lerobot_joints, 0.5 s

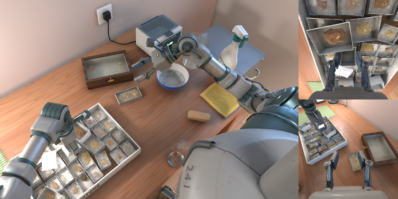R joints 19 37 -7 111 -107 71 -31, 522 -214 959, 48 67 -57, 81 -58 1, 56. L joints 69 28 -85 84 -109 83 -36, 521 125 811, -1 1 -100, -100 4 1, 43. Torso joints 378. Base. Camera 66 209 1656, 39 -43 -81, -71 -71 3
{"right_j1.pos": 18.9, "right_j2.pos": 37.5, "right_j3.pos": -6.8, "right_j4.pos": 111.3, "right_j5.pos": -107.0, "right_j6.pos": 71.3, "right_j7.pos": -31.4, "right_grip.pos": 58, "left_j1.pos": 69.0, "left_j2.pos": 28.1, "left_j3.pos": -85.0, "left_j4.pos": 83.6, "left_j5.pos": -109.5, "left_j6.pos": 82.6, "left_j7.pos": -36.5, "left_grip.pos": 45, "t1.pos": 377.9, "forward.pos": 0.0, "left.pos": 0.0, "turn_left.pos": 0.0}

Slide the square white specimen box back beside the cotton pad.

{"right_j1.pos": 18.9, "right_j2.pos": 37.5, "right_j3.pos": -6.7, "right_j4.pos": 111.3, "right_j5.pos": -107.0, "right_j6.pos": 71.3, "right_j7.pos": -31.4, "right_grip.pos": 58, "left_j1.pos": 68.7, "left_j2.pos": 27.4, "left_j3.pos": -85.1, "left_j4.pos": 83.0, "left_j5.pos": -109.6, "left_j6.pos": 82.3, "left_j7.pos": -36.3, "left_grip.pos": 43, "t1.pos": 377.9, "forward.pos": 0.0, "left.pos": 0.0, "turn_left.pos": 0.0}
